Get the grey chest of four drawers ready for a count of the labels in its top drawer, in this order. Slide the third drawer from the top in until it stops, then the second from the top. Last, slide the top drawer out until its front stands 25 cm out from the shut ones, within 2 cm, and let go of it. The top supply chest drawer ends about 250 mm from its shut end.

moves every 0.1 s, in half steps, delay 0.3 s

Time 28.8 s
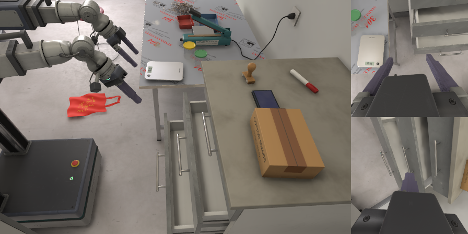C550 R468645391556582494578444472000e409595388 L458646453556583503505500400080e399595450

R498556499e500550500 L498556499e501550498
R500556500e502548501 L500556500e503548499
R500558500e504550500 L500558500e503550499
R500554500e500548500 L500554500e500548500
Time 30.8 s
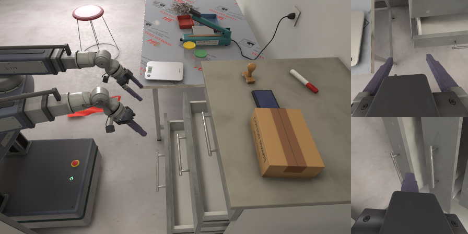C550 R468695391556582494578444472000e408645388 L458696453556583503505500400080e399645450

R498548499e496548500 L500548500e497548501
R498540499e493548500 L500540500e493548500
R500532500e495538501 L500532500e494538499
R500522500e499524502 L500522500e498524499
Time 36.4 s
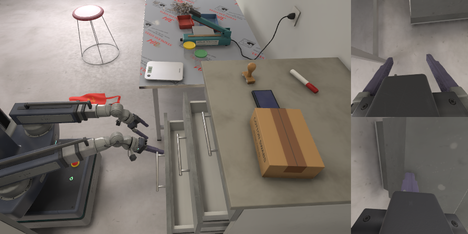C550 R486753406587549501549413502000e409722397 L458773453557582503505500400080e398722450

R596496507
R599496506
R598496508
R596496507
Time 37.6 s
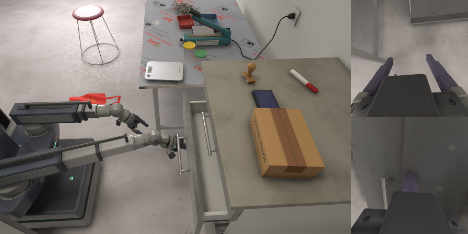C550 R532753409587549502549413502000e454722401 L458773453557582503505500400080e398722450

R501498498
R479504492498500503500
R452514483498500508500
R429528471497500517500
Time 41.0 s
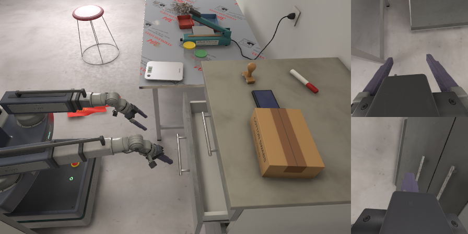C550 R495749390559580506579440516000e433697382 L458749453559581503505500400080e397697450

R500442500e498452499 L500442500e498452499
R500442500e500450500 L498442499e498450499
R500442500e500452500 L498442499e498452499
R500442500e498452499 L500442500e498452499
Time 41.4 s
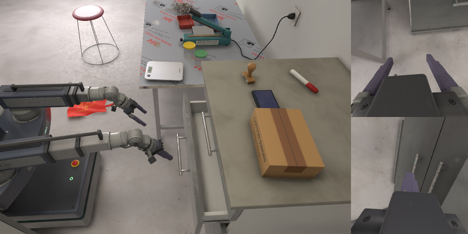C550 R495740390559580506579440516000e433690382 L459741453559581503505500400080e397690450

R500440500e497452501 L500440500e497452501
R500442500e498452499 L500442500e497452501
R500442500e498450499 L500442500e500450500
R500442500e500452500 L500442500e500452500
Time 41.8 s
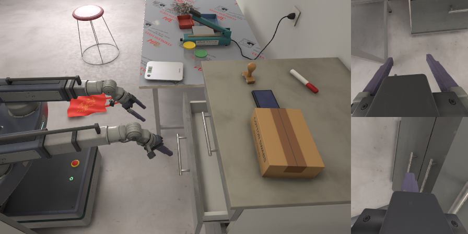C550 R495729390559580506579440516000e433678382 L458729453559581503505500400080e397678450

R498442499e498452499 L500442500e498452499
R498440499e497452501 L500440500e497452501
R500442500e498452499 L500442500e498452499
R500442500e500450500 L500442500e498450499
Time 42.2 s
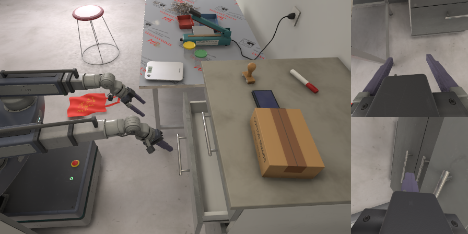C550 R495720390559580506579440516000e433670382 L459721453559581503505500400080e397670450

R499442502e500452500 L497442501e498452499
R500446500e502450501 L498446499e500450500
R500454500e506452501 L500454500e507452500
R500464500e507462500 L500464500e507462500
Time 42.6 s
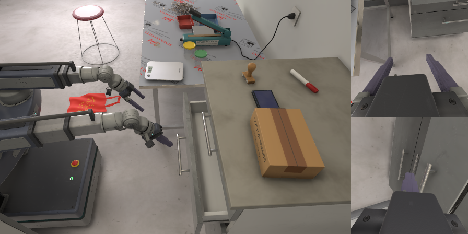C550 R495709390559580506579440516000e433657382 L459709453559581503505500400080e397657450

R500476500e503476499 L500476500e503476499
R500488500e500490500 Le500490500
L500496500
hold
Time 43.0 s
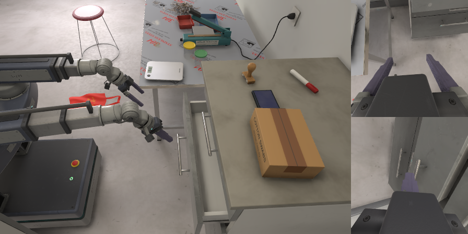C550 R495701391558581506580442516000e434650382 L458701453557582503505500400080e398650450

hold
R510492483497496493500
R526484464495492490500
R544476442490490482500
R555470435487490478500
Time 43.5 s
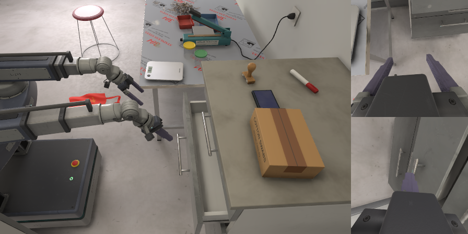C550 R495700390558581506580442516000e434649382 L458701453557582503505500400080e398649450

R561472446488490481500
R560480462491494488500
R557488483495498492500
R554492495
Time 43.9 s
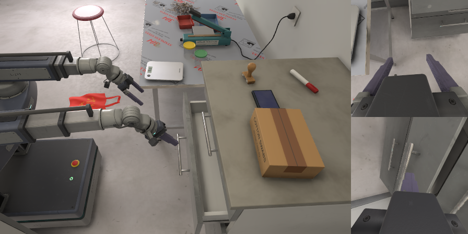C550 R502697381566575505572435525000e437649375 L458701453557582503505500400080e398649450

R566496503
R584496504
R588496504
R577496504
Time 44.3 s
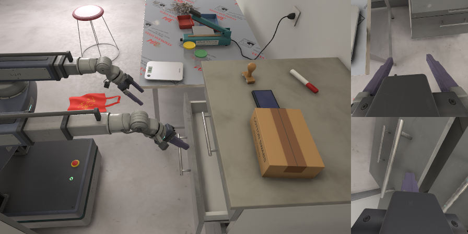C550 R515694376570572504568433529000e448649372 L458701453557582503505500400080e397649450

R559496503501500498500
R543496502
R534496502
R527496502
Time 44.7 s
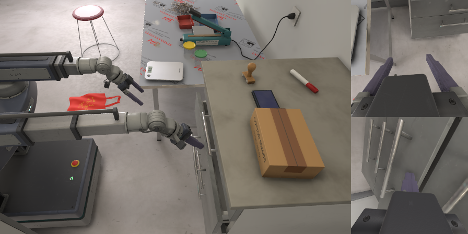C550 R529694377570572504568433529000e460649372 L458701453557582503505500400080e398649450

hold
R506498501
hold
hold
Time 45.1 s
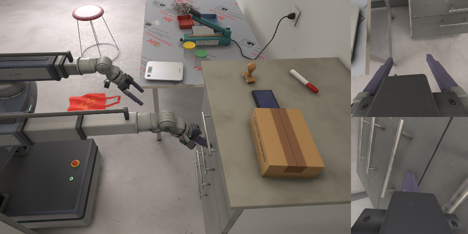C550 R536694377570572505568432529000e468649373 L458701453557582503505500400080e398649450

R478500498502502501532
R448502497503504502500
R420508496508512507500
R417512499510516511500
R431512498510518511500
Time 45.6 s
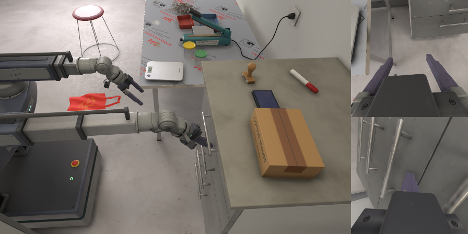C550 R534695377569572504568432528000e464649372 L459701453557582503505500400080e398649450

R452510499506514509500
R475504499
R488502500
hold
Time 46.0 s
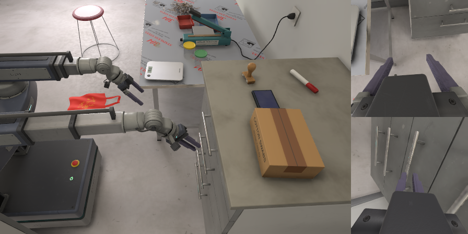C550 R520697377566575502574435517023e453649374 L458701453557582503505500400080e398649450

R500498500
hold
R500494500 L500494500
R498484499e500486500 L500484500e500486500
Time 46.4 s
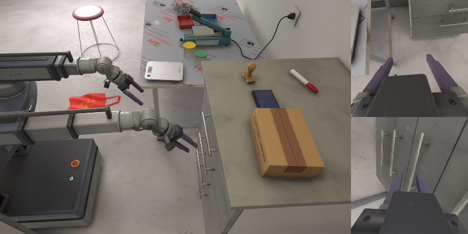C550 R517697377564576501575436515032e452649374 L458701453557582503505500400080e398649450

R498468499e500470500 L500468500e500470500
R500452500e498458499 L498452499e497458501
R500438500e496450500 L498438499e493450500
R500436500e493450500 L498436499e491450499
R498440499e496450500 L500438500e496450500
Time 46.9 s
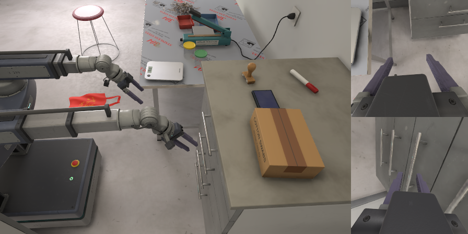C550 R517693377564576501575436515032e452645374 L459696453558582503505500400080e398645450

R500442500e500452500 L500442500e500452500
R500442500e500452500 L500442500e500452500
R500440500e497452501 L499440502e497452501
R500442500e499452502 L499442502e500452500
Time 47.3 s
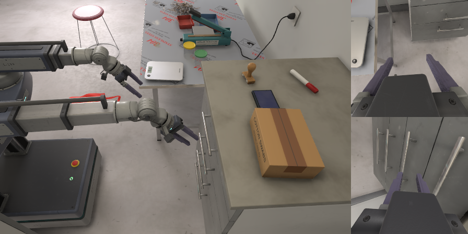C550 R517682377566576501575435515032e451634374 L458685453559581503505500400080e397634450

R500450500e504450500 L500450500e504450500
R500466500e507460500 L500464500e509460501
hold
R498496499
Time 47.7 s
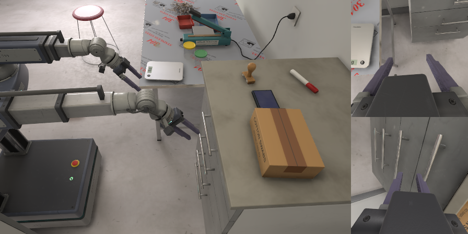C550 R517672377565576501575435515032e452624374 L458675453558581503505500400080e397624450

hold
hold
hold
R515496502504504500500
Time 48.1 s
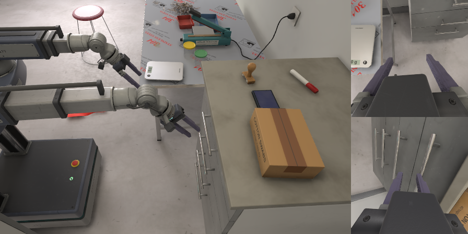C550 R517670377564577501576436515032e452622374 L458673454557582503505500400080e398622450

R532494501508508498500
R548496501510510499500
R556500501511508502500
R550508502508506510500
R538514502505504515500
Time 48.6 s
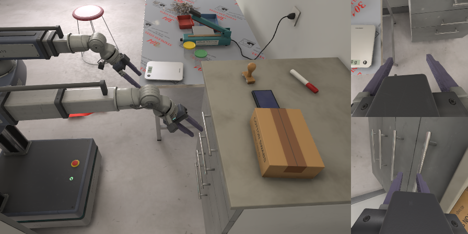C550 R523670377565576502576435509032e457622374 L458673454557582503505500400080e397622450

R521514503502502513500
R511510502500500512500
hold
R500500500
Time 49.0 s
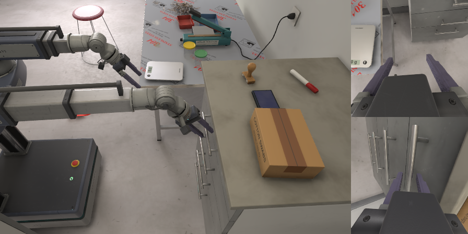C550 R531672377560580503580440504032e468622373 L459673453557582503505500400080e397622450

R500498500
hold
hold
R498496499500500500468
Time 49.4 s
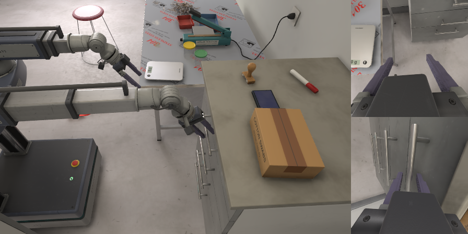C550 R531673377557582503582442504032e470622373 L458673453557582503505500400080e397622450

hold
hold
hold
hold
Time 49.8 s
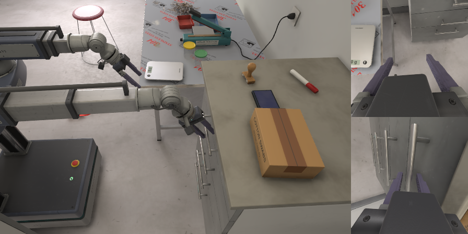C550 R531673377557582503582442504027e470622373 L459673453557582503505500400080e397622450

hold
R496498500
R488498500
R478498498
R471498499
R457498498
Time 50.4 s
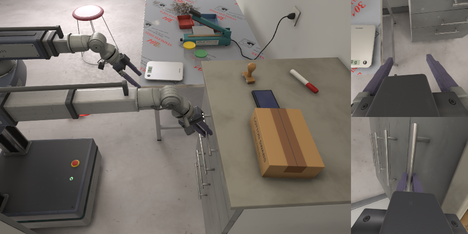C550 R531673377557582503582442504012e470622373 L459673453557582503505500400080e397622450

R441498497
R425498497
R413498497
R407498495
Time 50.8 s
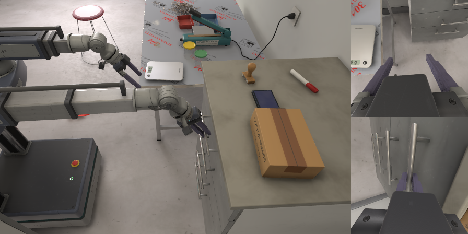C550 R528673377558582503581442504012e465622373 L459674454557582503505500400080e398622450

R403498495
R401498494
R401498494 L498496499
R401498494
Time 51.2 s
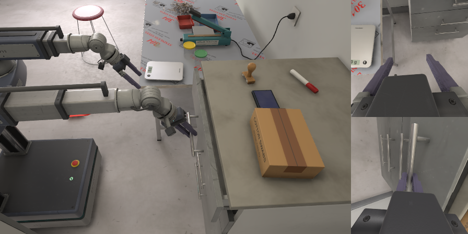C550 R514673376558582503581442504012e453622372 L459674453557582503505500400080e397622450

R401498494
R401498494
R403498495
R410498495
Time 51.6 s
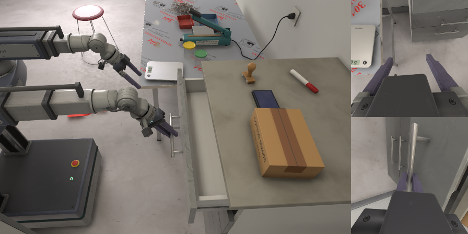C550 R494673375558582503581442504012e431622371 L459673453557582503505500400080e397622450

R419498495
R437498497
R454498498
R472498500
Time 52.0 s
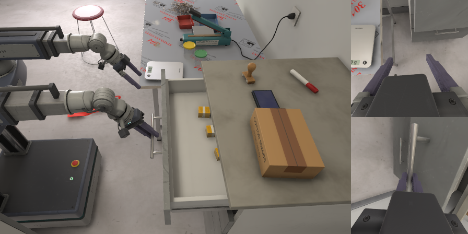C550 R477673374558582503582442504012e414622370 L459673453557582503505500400080e398622450

hold
R493498500
hold
hold
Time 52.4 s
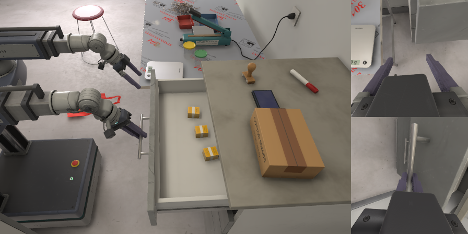C550 R469673374558582503582442504012e408622370 L459673453557582503505500400080e398622450

R497498501500500500500 L497498501
hold
hold
hold
R497498501500500500520
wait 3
R498498499
hold
hold
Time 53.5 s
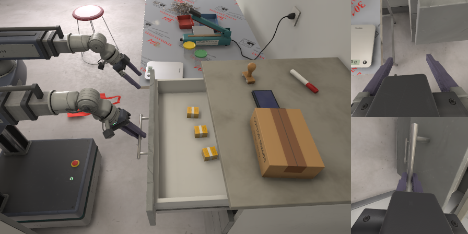C550 R469673374558582503582442504020e408622370 L458673453557582503505500400080e397622450

hold
R498496503501500498500
R492490509500498493500
R483484525502496489500
R474480547504492486500
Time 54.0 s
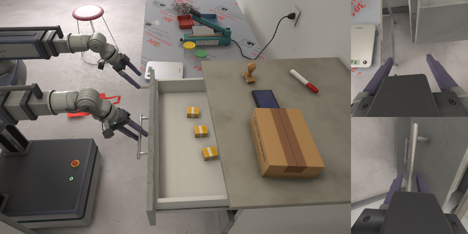C550 R469673374558582503582442504032e408622370 L458673453557582503505500400080e397622450

R468480572504490486500
R463484588503486490500
R459490595503484495500
R456496593504484498500
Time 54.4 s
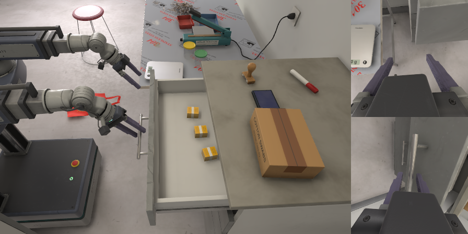C550 R465671380563577506577437506032e400622374 L458673453557582503505500400080e398622450

R454500589503484502500
R454506580501484505500
R460510567498486508500
R466510549498490508500
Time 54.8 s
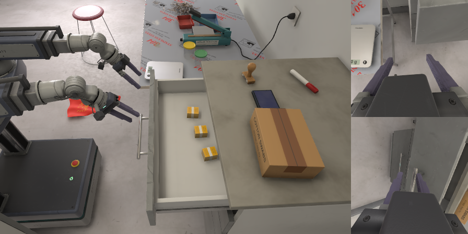C550 R458669398565575514574434512032e392622384 L458673453557582503505500400080e398622450

R476508532499494506500
R489504514500496504500
hold
hold
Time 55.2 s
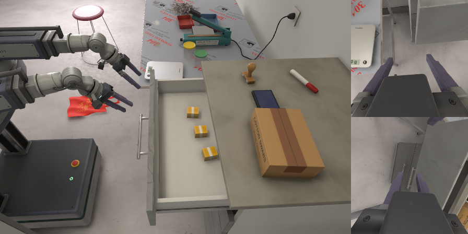C550 R450671411560578518576437519032e389622390 L458673453557582503505500400080e397622450

hold
R498498499
hold
hold
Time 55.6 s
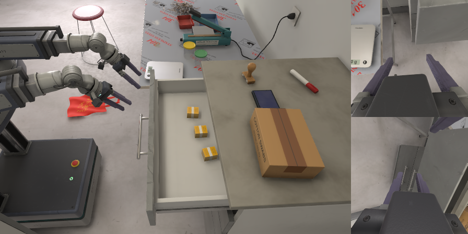C550 R449671412559579519576438520032e389622391 L458673453557582503505500400080e397622450

hold
hold
hold
hold
hold
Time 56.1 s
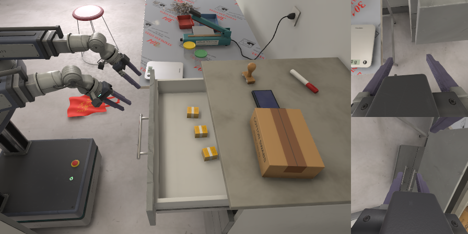C550 R449671412559579519576438520032e389622391 L458673453557582503505500400080e397622450

hold
hold
hold
hold
